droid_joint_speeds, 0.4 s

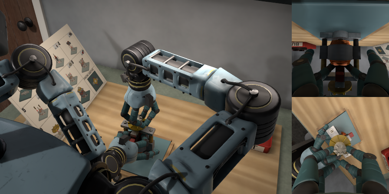R joints 101 35 -97 105 -82 87 -76, 444 -97 190, 0 0 -100, 82 -57 0, 24, tips 18 -21 131, 19 19 131, -19 6 126, -19 -6 127. L joints 98 -15 -129 106 -147 90 -132, 441 -80 100, 89 -5 -45, 6 100 0, 112, tips 18 71 129, 19 -70 129, -19 -18 131, -19 16 131. Torso joints 754. Base. Camera -116 -324 780, 72 27 -64, 34 -94 -1

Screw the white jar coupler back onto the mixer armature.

[0.05, -0.11, -0.05, -0.01, 0.04, -0.05, 2.27, 0.92, 0.000, 0.000, 0.000, 0.000, 0.000, 0.000, 0.000, 0.000, 0.000, 0.000, 0.000, 0.000, 0.00, 0.00, 0.00, 0.00, 0.00, 0.00, 0.00, 0.00, 0.000, 0.000, 0.000, 0.000, 0.000, 0.000, 0.000, 0.000, 0.000, 0.000, 0.000, 0.000, 0.000, 0.000, 0.000, 0.000]
